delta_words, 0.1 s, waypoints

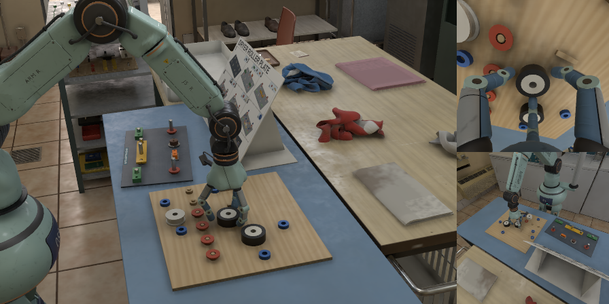R -34 793 1175, 0 100 1, 99 0 16, 68, tips 0 -42 147, 37 21 146, -36 21 147. Base. Camera 1685, -2 47 88, 100 4 0

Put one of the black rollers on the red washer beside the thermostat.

R right 0 cw 1 close 11t500506500i496498500m505497500 B500500500
